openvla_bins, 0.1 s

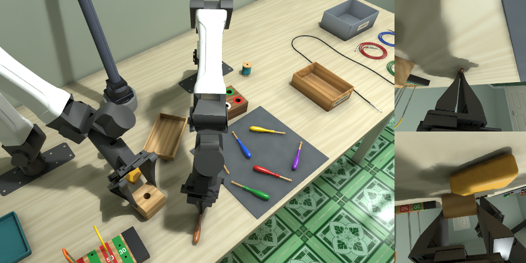R -129 155 784, 60 79 8, 67 -56 49, 59. L 12 185 781, -11 96 27, 98 15 -12, 4. Camera 729, 1 -65 -76

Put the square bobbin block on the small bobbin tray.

128 128 128 128 127 129 168 127 127 129 129 124 128 0
